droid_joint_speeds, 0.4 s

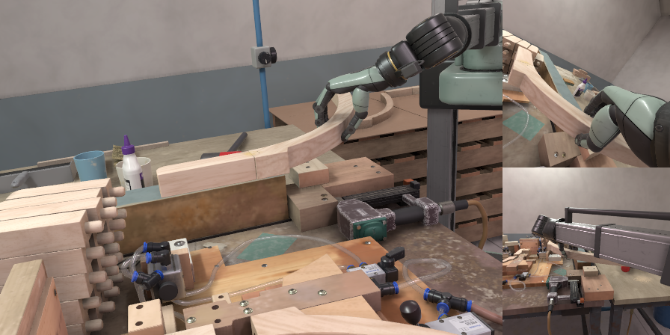R joints 0 92 130 135 -57 -84 88, 759 -174 166, 10 -34 -93, 7 -93 35, 29, tips 16 23 124, 22 67 125, 4 67 125, -13 68 121. Torso joints 627. Camera 1608 200 416, -79 -53 -32, -52 85 -10

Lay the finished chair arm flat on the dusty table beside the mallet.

[0.28, -0.01, -0.096, -0.096, 0.06, 0.31, -0.19, 0.86, -0.004, 0.000, 0.000, 0.000, 0.000, 0.000, 0.000, 0.000, 0.000, 0.000, 0.000, 0.000, 0.000]
